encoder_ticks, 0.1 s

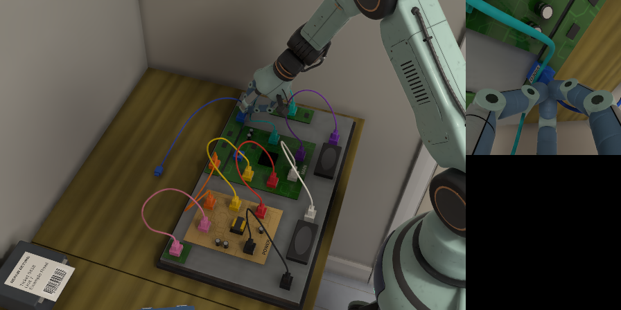R joints 42 41 105 71 29 -107, 472 -310 897, 49 10 -86, 87 0 50, 0, tips 0 -3 144, 7 8 147, -5 9 146. Torso joints 306. Base. Camera 193 663 1907, 20 -61 -76, -95 -32 0
2532,2513,3243,2852,2380,835,0,0,-3,144,7,8,147,-5,9,146,306,0,0,2048

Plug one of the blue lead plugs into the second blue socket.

2524,2542,3221,2836,2363,857,3,0,4,140,-13,-8,135,7,-4,136,305,0,0,2048
